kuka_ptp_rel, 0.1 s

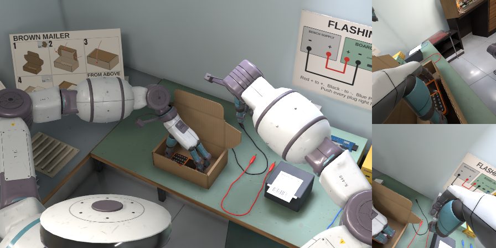R joints 143 29 -84 99 75 -83 69, 793 33 291, -1 10 -99, 100 6 -1, 20, tips 21 38 153, 30 78 154, 6 78 154. L joints -40 125 68 97 130 -57 -61, 728 215 33, -2 -2 -100, -4 100 -2, 107, tips 23 5 153, 29 -122 155, 6 -122 154. Torso joints 272. Base. Camera -203 -472 1306, 59 43 -69, 56 -83 -4

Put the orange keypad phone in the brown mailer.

R: GRIP(19.6)
L: PTP_REL {A1 -0.13, A2 -0.01, A3 -0.10, A4 0.08, A5 -0.06, A6 0.24, A7 -0.07}
L: GRIP(91.8)
L: SET_thumb({thumb_x -1.7, thumb_y -0.2, thumb_z 0.1})
